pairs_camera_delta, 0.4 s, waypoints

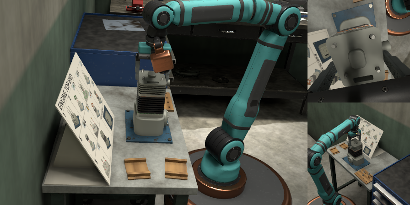R -6 -92 1313, -9 89 45, 99 4 11, 96. Camera 728, 9 -89 -45

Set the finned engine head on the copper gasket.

position x=+0 y=+1 z=+1 rotation rx=-0.2 ry=+0.0 rz=-0.1 grip=+11
